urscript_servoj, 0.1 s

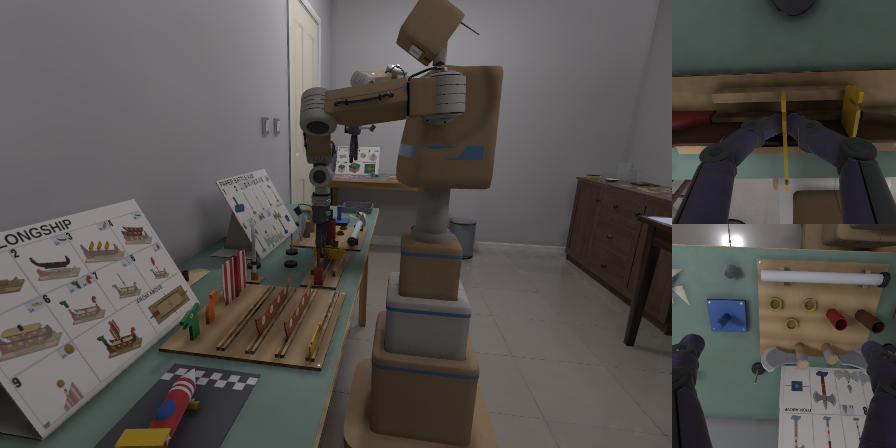R joints 144 52 -131 127 -75 26 68, 307 -352 314, 0 0 -100, 0 100 0, 126, tips 0 -74 146, 0 74 147. L joints 87 2 -121 88 -60 -3 -93, 345 102 57, -1 2 -100, 1 -100 -2, 0, tips 0 7 145, 0 -6 146. Torso joints 537. Base. Camera 113 1166 423, 17 -95 -25, -98 -18 2
servoj([2.5107, 0.9090, -2.2860, 2.2235, -1.3065, 0.4500, 1.1781]) # right
rq_move(0) # right
set_thumb([0.000, -0.074, 0.146]) # right
set_index([0.000, 0.074, 0.147]) # right
servoj([1.5146, 0.0308, -2.1120, 1.5338, -1.0438, -0.0473, -1.6219]) # left
rq_move(255) # left
set_thumb([0.000, 0.007, 0.145]) # left
set_index([0.000, -0.006, 0.146]) # left
set_torso([0.537])
set_base([0.000, 0.000, 0.0000])

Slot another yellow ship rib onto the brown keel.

servoj([1.5025, 0.0275, -2.1188, 1.5213, -1.0357, -0.0540, -1.6294]) # left
set_thumb([0.000, -0.011, 0.134]) # left
set_index([0.000, 0.023, 0.128]) # left
set_base([0.000, 0.000, -0.0003])
